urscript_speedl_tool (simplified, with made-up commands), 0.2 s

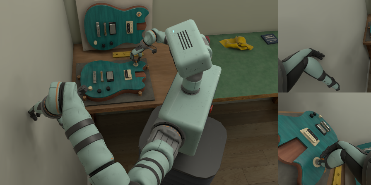R 2 1147 1228, 0 100 0, -99 0 -15, 5, tips 13 29 105, 18 47 105, 4 47 105. L -257 679 456, 0 100 0, 92 0 -39, 81, tips 13 10 103, 18 -89 104, 4 -90 105. Base. Camera 1223, 1 76 65, 100 -2 0

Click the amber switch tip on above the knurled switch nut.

right: speedl(in_tool([0.000, 0.000, -0.008, 0.00, 0.00, 0.00]), a=5)
right: rq_move(213)
right: set_thumb([0.000, -0.022, 0.000])
right: set_index([0.001, 0.026, 0.005])
right: set_middle([0.000, 0.030, -0.001])
left: speedl(in_tool([0.000, 0.000, 0.000, 0.00, 0.00, 0.00]), a=5)
left: rq_move(0)
left: set_thumb([0.000, 0.000, 0.000])
left: set_index([0.000, 0.000, 0.000])
left: set_middle([0.000, 0.000, 0.000])
set_base([0.000, 0.000, 0.00])
